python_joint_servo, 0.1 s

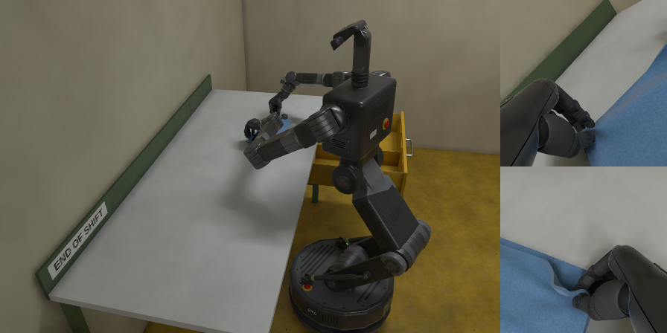R joints 70 33 -70 37 108 -64 -10, 610 -264 838, -36 45 -82, 93 27 -26, 0, tips 14 39 125, 20 54 126, 3 52 128, -13 48 122, -28 50 110. L joints 55 13 -77 84 -2 -65 74, 581 -36 835, 37 -5 -93, -92 12 -37, 1, tips 14 -37 125, 21 -53 126, 4 -53 126, -13 -48 122, -28 -50 109. Torso joints 302. Base. Camera -687 1401 1932, 56 -62 -56, -76 -65 -5
right.servo_j([1.217, 0.577, -1.227, 0.652, 1.877, -1.120, -0.177])
right.gripper.move(0.000)
right.move_thumb(0.014, 0.039, 0.125)
right.move_index(0.020, 0.054, 0.126)
right.move_middle(0.003, 0.052, 0.128)
right.move_ring(-0.013, 0.048, 0.122)
right.move_little(-0.028, 0.050, 0.110)
left.servo_j([0.960, 0.219, -1.338, 1.471, -0.027, -1.129, 1.287])
left.gripper.move(0.001)
left.move_thumb(0.014, -0.037, 0.125)
left.move_index(0.021, -0.053, 0.126)
left.move_middle(0.004, -0.053, 0.126)
left.move_ring(-0.013, -0.048, 0.122)
left.move_little(-0.028, -0.050, 0.109)
torso.move(0.302)
base.move(0.000, 0.000, 0.000)

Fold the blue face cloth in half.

right.servo_j([1.217, 0.576, -1.226, 0.648, 1.877, -1.122, -0.180])
right.gripper.move(0.019)
right.move_thumb(0.015, 0.024, 0.124)
right.move_index(0.021, 0.067, 0.125)
right.move_middle(0.004, 0.070, 0.126)
right.move_ring(-0.014, 0.070, 0.122)
right.move_little(-0.028, 0.071, 0.110)
left.servo_j([0.959, 0.220, -1.337, 1.469, -0.031, -1.124, 1.289])
left.gripper.move(0.020)
left.move_thumb(0.015, -0.024, 0.125)
left.move_index(0.021, -0.069, 0.126)
left.move_middle(0.004, -0.070, 0.126)
left.move_ring(-0.014, -0.070, 0.122)
left.move_little(-0.029, -0.071, 0.110)
